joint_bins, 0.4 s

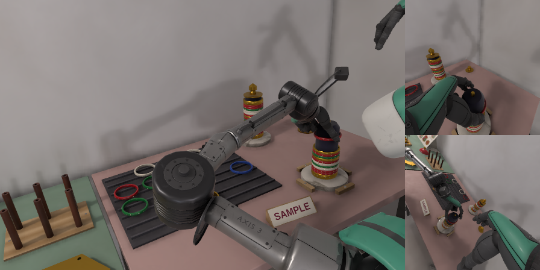R joints 158 51 -64 92 -68 111 -153, 420 -198 365, 0 -1 -100, 87 50 -1, 96, tips 15 -12 123, 21 106 124, 4 106 125, -13 107 122, -28 104 102. L joints 137 39 -87 113 92 -49 73, 518 -82 149, -15 -56 -81, -93 36 -7, 66, tips 18 -13 126, 24 -97 126, 3 -91 125, -10 -40 66, -21 -39 59. Torso joints 56. Base. Camera -43 504 507, 84 -35 -41, -41 -91 -9

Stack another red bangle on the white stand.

128 128 128 128 128 128 128 255 128 128 128 128 128 128 128 128 128 128 128 128 128 128 128 123 131 119 136 115 137 135 134 128 128 128 128 128 128 128 128 128 128 128 128 128 128 128 128 128 128 128
